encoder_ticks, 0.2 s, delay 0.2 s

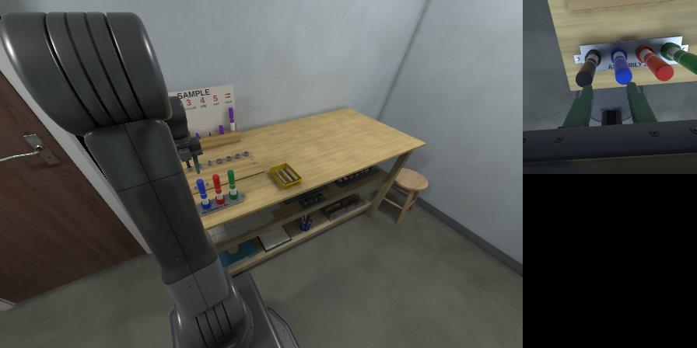R joints -2 20 89 0 71 3, 488 -51 1034, 0 0 -100, -2 -100 0, 41. Torso joints 421. Base. Camera -94 -39 1471, 68 -35 -65, -46 -89 0
2027,2279,3057,2048,2858,2081,41,421,0,0,2048

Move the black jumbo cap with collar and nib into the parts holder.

1978,2268,3043,2050,2884,2129,41,421,0,0,2048
